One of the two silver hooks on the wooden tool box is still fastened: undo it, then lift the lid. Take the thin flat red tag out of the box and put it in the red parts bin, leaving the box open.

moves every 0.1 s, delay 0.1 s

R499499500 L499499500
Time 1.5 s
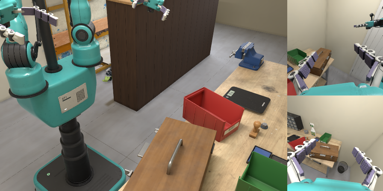C533 R435555408590529466464503407116e361534535 L504571509483507402407466514116e421523566

R499501500 L499501501
R498508501e500509500 L498508501e501509500
R498518501e500518500 L498517501e501518500
R498527501e500525500 L499526500e502526500
R499531500e500528499 L499531500e503528500
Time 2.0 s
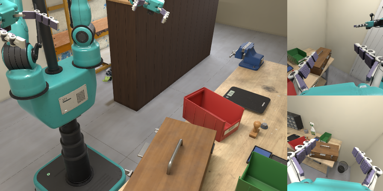C533 R434559408590529467464503407116e361536535 L504575509483507402407466514116e421525566

R499530500e500528499 L499531500e503529500
R499526500e500528500 L499526501e500529500
R498517501e500525500 L498517501e496525500
R498508501 L498508501
hold
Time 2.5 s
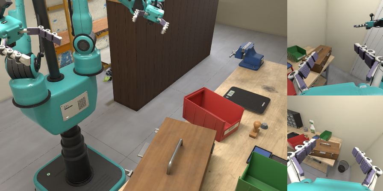C533 R435570408590529467464503407116e361547535 L504586509482507402407466514116e421537566

hold
hold
R502506499497499502495
R505514497494497504484
R509525495490494507500
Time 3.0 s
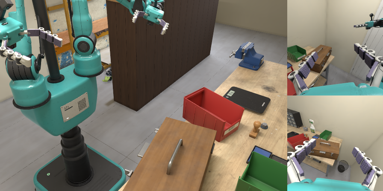C533 R435571408589530467465502407116e361549535 L504586509483507402407466514116e421538566

R512534492488493510472
R515540491485491512500
R516543490484491513489
R516545491483490514500
R516545490483491514487
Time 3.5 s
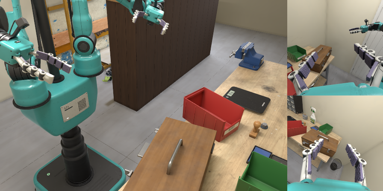C533 R441586404588536470476480405076e360545526 L504586509483507402407466514116e421538566

R517546490483490514500
R517545490482490514487
R517545490482490514500
R517545490483491514487
R517545491483491514500
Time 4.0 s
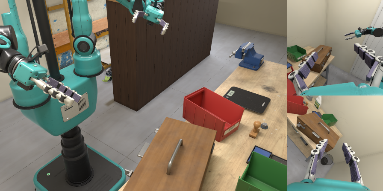C533 R448604400585545472495454411050e361541513 L504586509483507402407466514116e421538566

R517545490483491514487
R517545490483490514500
R517545490483490514487
R516545490483490514500
R517545490482490514489
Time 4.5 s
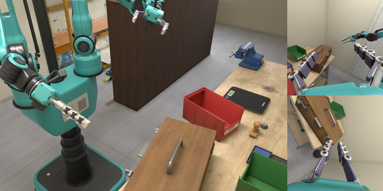C533 R456623396580553471516435426017e366539497 L504586509483507402407466514116e420538566

R517545490482490514500
R517545490482490515493
R519544489483491515500
R520543488483491514500
R522540487484491513500
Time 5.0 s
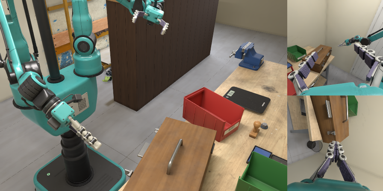C533 R463642391573560467539424447000e375540480 L504586509483507402407466514116e420538566

R522537487484491513500
R519530489487493511500
R515522492490494508500
R509513495494496505500
hold
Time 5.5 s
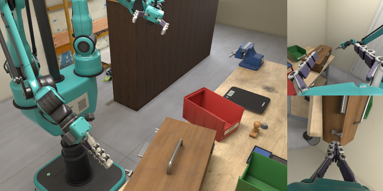C533 R472655386568564463554423467000e387545467 L504586509483507402407466514116e420538565

hold
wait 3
R499498501
R498497501
hold
hold
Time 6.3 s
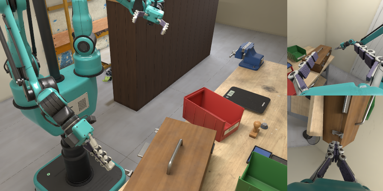C533 R472656386567564463556423469000e388546465 L504586509483507402407466514116e420538566

hold
hold
R506506498
R514514495
R520519493
R522519493
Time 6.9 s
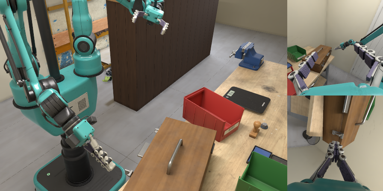C533 R474658385567564462556423469000e390547464 L504586509483507402407466514116e420538566

R521514496
R518508500
R515503507
R511501513
R509501516
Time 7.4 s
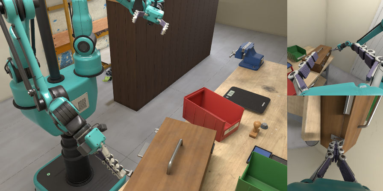C533 R482664384567564463556423469000e397552459 L504586509483507402407466514116e420538565

R508503518
R507506517
R506509516
R505512514
R503512513
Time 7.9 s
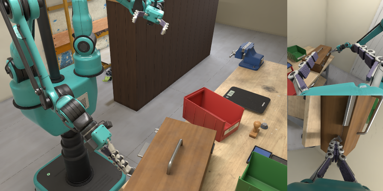C533 R485666390567564462556423469000e400552460 L504586509483507402407466514116e420538566

R497508512
R490500512501500501521
R490491515502499503500
R496483520503497507540
R509477526506494511540
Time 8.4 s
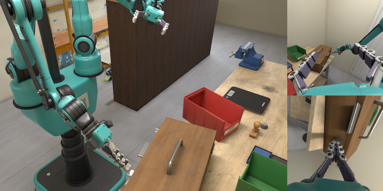C533 R484669395566565463557424468000e401552460 L504586509482507402407466514116e420538566

R520475530507492514540
R529478530507492513535
R532484527505494510500
R532491521
R528496516
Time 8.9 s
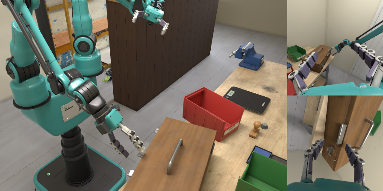C533 R492661406558578474571437468073e396547470 L504586509482507402407466514116e420538566

R519498510
R510498505
hold
hold
hold
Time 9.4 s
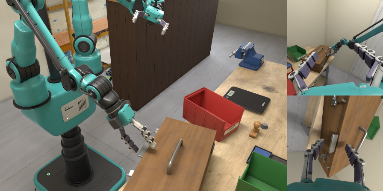C533 R500660410556579476573439469073e399548471 L504586509483507402407466514116e420538566

R506501497
R512504494
R518506492
R518504492
R514495494
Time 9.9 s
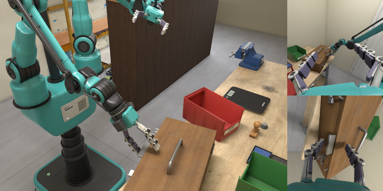C533 R504662408556579476572439469073e402549470 L504586509483507402407466514116e420538566

R509483496
R505471498
R504463498500500499495
R506456497
R509451496500500500489
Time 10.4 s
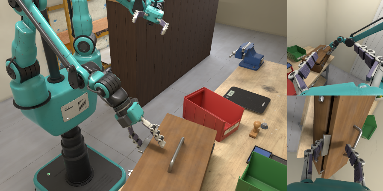C533 R508654407556579476572439468073e401549471 L504586509482507402407466514116e420538565

R514446494
R521444491499500499496
R527444488499500498500
R535447484499500497500
R543453481498500496500
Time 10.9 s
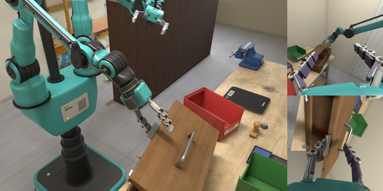C533 R515633404556579476573439469060e397546474 L504586509482507402407466514116e420538566

R551462477498500495500
R556472475498500495500
R558481474498500495503
R557488475498500495500
R554493476497500495511
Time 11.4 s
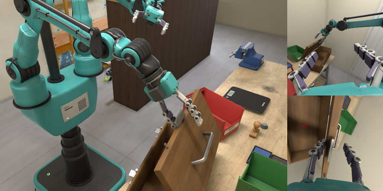C533 R536620394559576474570435470060e407552468 L504586509483507402407466514116e420538566

R549495478498500495500
R544495480498500495505
R539496483
R534497485498500497503
R529498487498500497500
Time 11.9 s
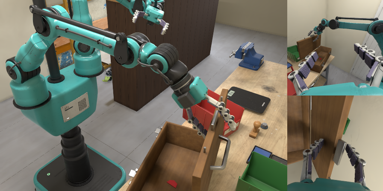C533 R555619386563573473567432471079e422566460 L504586509483507402407466514116e420538565

R522498490
R510492495
R497484501
R486475506
R481471508
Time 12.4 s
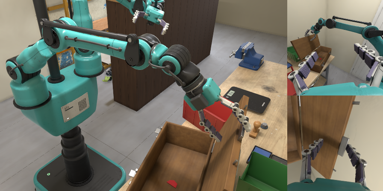C533 R561617383564571472566430472080e428575457 L504586509483507402407465514116e420538565

R482473507500500499500
R486478506
R491486503
R494492502
hold
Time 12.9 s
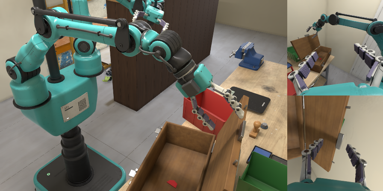C533 R556608386565571472565429472080e423567460 L504586509482507402407466514116e420538565

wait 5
R498498500
hold
hold
R492507503502500504497
R485517505504500508500
R476530509506500513494
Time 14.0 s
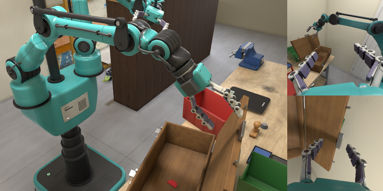C533 R555608386564571472566430472079e422567460 L504586509483507402407466514116e420538565

R469539511508501518493
R465546513509501521500
R463549514510501523497
R462550515510500523500
R462551515511500523496
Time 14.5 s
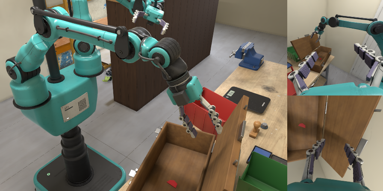C533 R544624390546586480579450465067e423567460 L504586509483507402407466514116e420538565

R463552514511500524500
R466553512511501523500
R472554510509501521500
R477555508507500517500
R484556507506500513500
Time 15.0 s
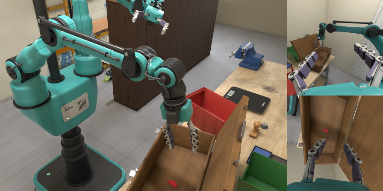C533 R530646395518598492589480460063e428575457 L504586509483507402407466514116e420538565

R489557505504500510500
R493557503504500508500
R496555501503500507500
R497546501503500505500
R498535500502500504500
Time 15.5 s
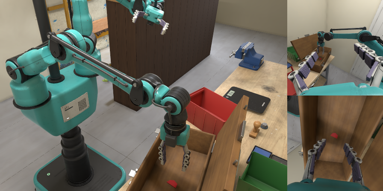C533 R526669397504600498591496459063e434586453 L504586509483507402407466514116e420538565

R498521501
hold
hold
hold
hold
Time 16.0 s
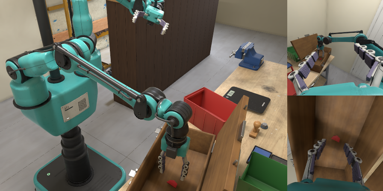C533 R526678397500600500591500459063e437592452 L504586509483507402407466514116e420538565

R499509499500504500495
R499519498500507500500
R499525497500508500500
R499524498500506500500
R499521499500504500500
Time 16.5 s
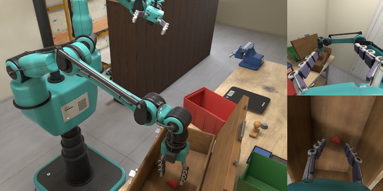C533 R526684396500600500588500453063e437595451 L504586509483507402407466514116e420538565

R499517500
R499513500
R499509500
hold
hold
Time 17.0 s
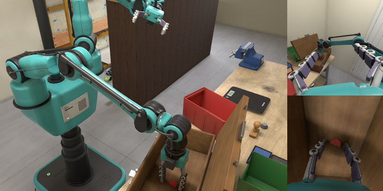C533 R526691396500600500587500451058e439599450 L504586509483507402407466514116e420538565

hold
R499499500500500500474
hold
hold
hold
hold
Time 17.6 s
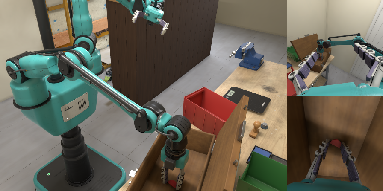C533 R526691396500600500587500451038e439599450 L504586509483507402407466514116e420538565

hold
R499496500
R499487500
R499478500
R498471501
R498470501
R498473501
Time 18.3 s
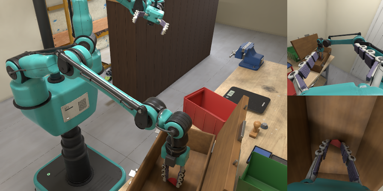C533 R526686396499600500587501451038e438597450 L504586509482507402407466514116e420538565

R499480500
R499487500
R499493500
hold
hold
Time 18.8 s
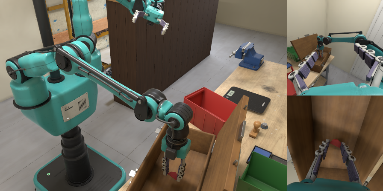C533 R526679396500600500587500451038e437594451 L504586509483507402407466514116e420538565

hold
R499485500499501498500 L503493505
R499471500499501496500 L507488511
R499452500498502494500 L510484515
R500440502498502492500 L510483517
R503437509497503490500 L511483517
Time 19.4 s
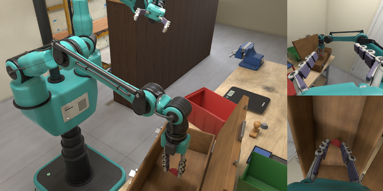C533 R526672396503600499587497450038e435588452 L506584512483507402407466514116e421538566

R507442517497504487500 L511482518
R513458530497504483500 L512482518
R518474540497505479500 L512482518
R521487549497506477500 L511482517
R523493555498506477500 L511482517
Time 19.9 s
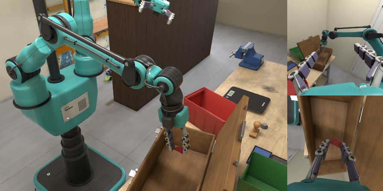C533 R530653404521598494582479446038e426570460 L511577519483507402407466514116e424539566

R525496560501506478500 L510483516
R527497564504505481500 L509485514
R528498566507505485500 L506489509
R528499567509505489500
R528499567511505493500
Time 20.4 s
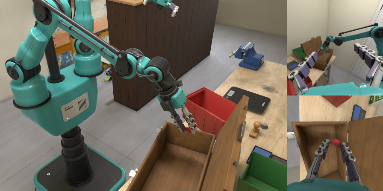C533 R541651428547588493568459439038e420559472 L516571525482507402407466514116e427539567

R527499567512506497500
R527499567512506500500
R528499568512506503500
R528499568511506505500
R527499568511507507500
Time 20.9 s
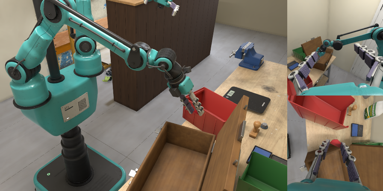C533 R553652455550586502561466428038e424561479 L516571525483507402407466514116e427539567

R527499567509507507500
R526500566508508507500
R526502564507508506500
R525506558506507505500
R522513542504505503500
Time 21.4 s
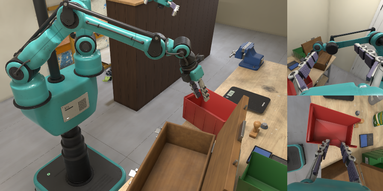C533 R564652481542590508555481419038e434569487 L516571525483507402407466514116e427539567

R516518524503504502500
R509515510
R504509503
hold
hold
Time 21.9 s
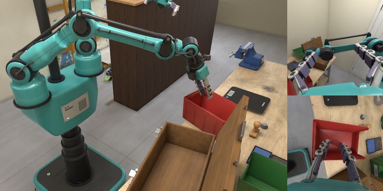C533 R571658492539592509551487415038e441578491 L516571525483507402407466514116e426539567

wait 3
R498498500
L497498500
L496497499
hold
hold
